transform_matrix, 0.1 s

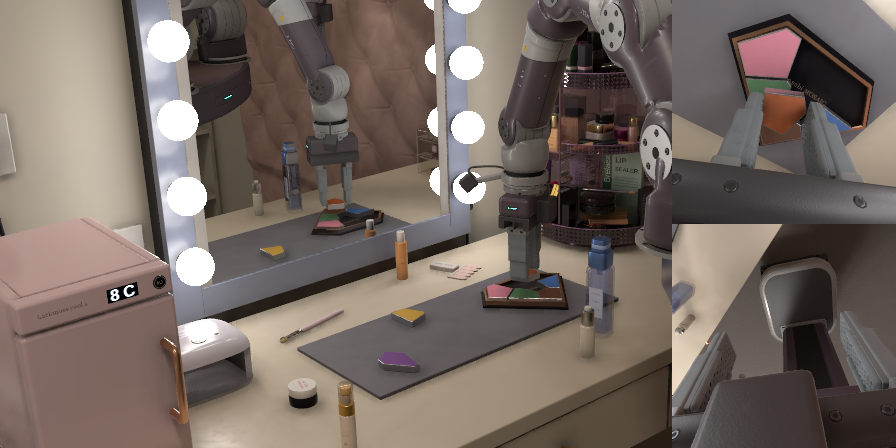R 349 37 285, 0 0 -100, 0 -100 0, 94. L 456 358 63, 0 1 -100, 92 -40 -1, 37. Base. Camera -1017 428 640, 94 14 -32, 13 -99 -7
right matrix: 1.000 0.000 -0.001 0.349 0.000 -1.000 -0.002 0.037 -0.001 0.002 -1.000 0.285; gripper: 0.094
left matrix: 0.397 0.918 -0.004 0.456 0.918 -0.397 0.006 0.358 0.004 -0.006 -1.000 0.063; gripper: 0.037
base: 0.000 0.000 0.000

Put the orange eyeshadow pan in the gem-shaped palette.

right matrix: 1.000 0.000 -0.001 0.349 0.000 -1.000 -0.001 0.038 -0.001 0.001 -1.000 0.285
left matrix: 0.464 0.886 0.002 0.474 0.886 -0.464 0.003 0.348 0.004 0.001 -1.000 0.055; gripper: 0.033
